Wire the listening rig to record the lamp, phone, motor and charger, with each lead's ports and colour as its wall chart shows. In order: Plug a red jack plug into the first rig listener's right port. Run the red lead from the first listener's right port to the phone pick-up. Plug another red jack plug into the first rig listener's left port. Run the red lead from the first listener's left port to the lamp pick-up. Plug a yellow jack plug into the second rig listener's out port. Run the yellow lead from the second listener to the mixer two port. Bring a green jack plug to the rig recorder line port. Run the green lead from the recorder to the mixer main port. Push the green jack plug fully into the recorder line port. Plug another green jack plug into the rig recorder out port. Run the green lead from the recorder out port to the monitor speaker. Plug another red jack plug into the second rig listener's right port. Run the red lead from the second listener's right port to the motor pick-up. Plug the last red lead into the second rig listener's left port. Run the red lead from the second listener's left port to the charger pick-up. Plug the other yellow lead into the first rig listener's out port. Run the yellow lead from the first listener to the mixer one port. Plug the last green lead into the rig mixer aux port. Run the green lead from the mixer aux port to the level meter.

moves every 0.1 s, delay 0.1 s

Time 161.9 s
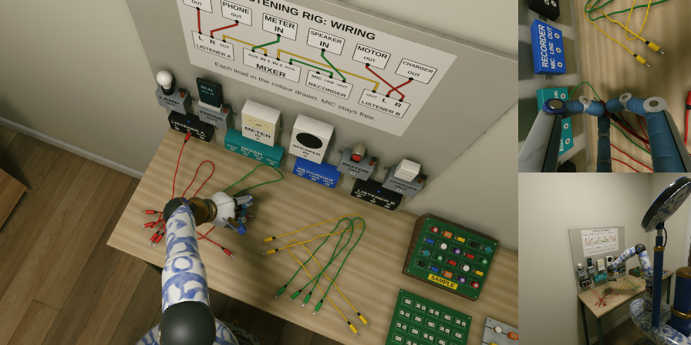C568 R493786342557576532431565467007t500491629i512504632m488506632e473692257

R469476541503471496500i483495487
R469476541503473496500
R470475541502475497500
R474476541502478497500t500502500i483496486
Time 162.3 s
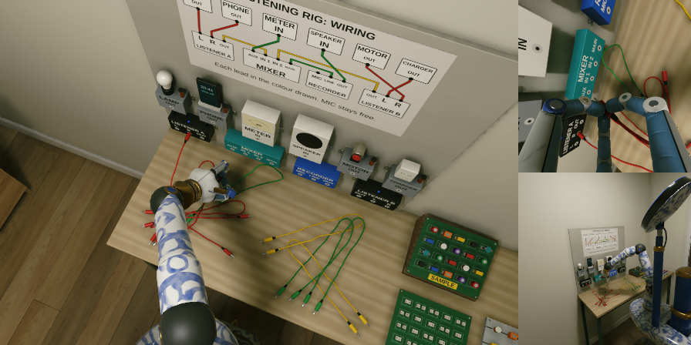C568 R478775361542572555455570444007t500491629i512504632m488506632e473692257

R478478540502482498500
R485480536502486499500
R492483530501490499500
R499487523
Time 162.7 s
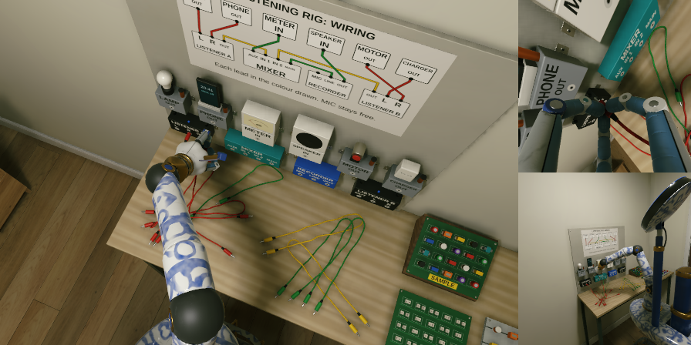C568 R469766378529570565472571436007t500491629i512504632m488506632e476695264

R504492517501498500500t500502501i482496486m516495487
R504496509
R502498503
R501499500
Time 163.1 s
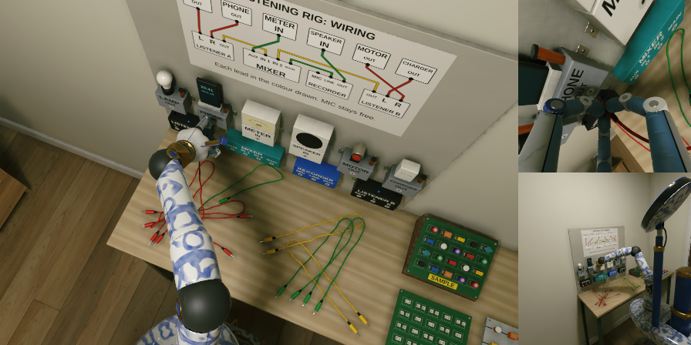C568 R470763384527570566474572435007t500492630i512504633m488506632e478698268

R501500500501500500500t500500502i482497486m516495488
hold
hold
hold
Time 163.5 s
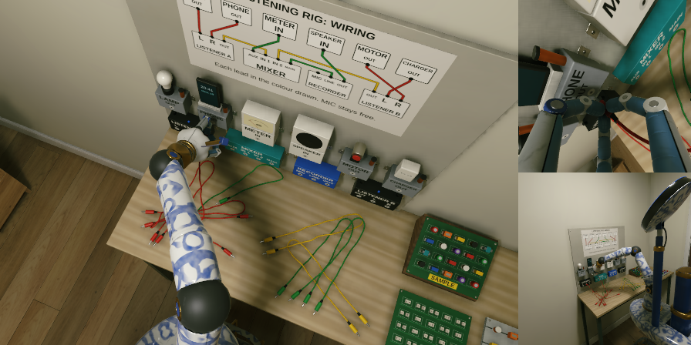C568 R470763385527569567474572436007t500492630i512504633m488506632e478698268

R501498502501507500500t500498502i483498486m515496488
R501497504501512500500i483498487m514496489
R500498504501509500500i484498487
R502499503i483498487m515496489
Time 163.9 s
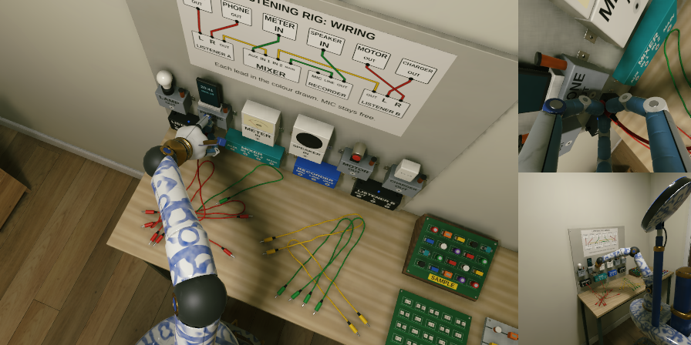C568 R470762386534569564468573439008t500490631i511504632m488506632e476699271

R502500503t500500501
R501500504
R501500504
R501499503501500500500
